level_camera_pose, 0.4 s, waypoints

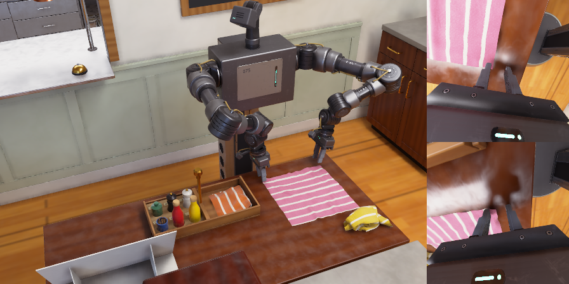R 159 1253 1513, 13 99 -6, -33 9 94, 34. L 422 1236 1608, -20 97 -14, -33 7 94, 30. Base. Camera 1272, -3 57 82, 100 4 0
R540813628513599494467509594034 L605809652480597486467507594030 B500500500

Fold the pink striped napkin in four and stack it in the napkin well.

R539808631512599498467506594034 L606801651481597489467504594030
